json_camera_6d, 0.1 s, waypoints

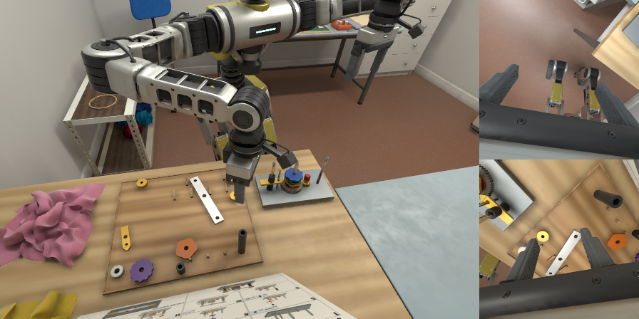R 11 62 556, -2 71 71, -31 67 -67, 59. L 363 -259 719, -2 71 71, -84 37 -40, 110. Base. Camera 571, 2 -71 -71
{"right": {"position": [0.011, 0.062, 0.556], "rotation": [0.949, 0.235, -0.208, -0.313, 0.668, -0.675], "gripper": 0.059}, "left": {"position": [0.363, -0.259, 0.719], "rotation": [0.545, 0.601, -0.585, -0.838, 0.370, -0.401], "gripper": 0.110}, "base": [0.000, 0.000, 0.000]}

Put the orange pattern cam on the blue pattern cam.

{"right": {"position": [-0.112, 0.166, 0.542], "rotation": [0.785, 0.450, -0.426, -0.619, 0.543, -0.568], "gripper": 0.059}, "left": {"position": [0.363, -0.259, 0.719], "rotation": [0.545, 0.601, -0.585, -0.838, 0.371, -0.401], "gripper": 0.110}, "base": [0.000, 0.000, 0.000]}
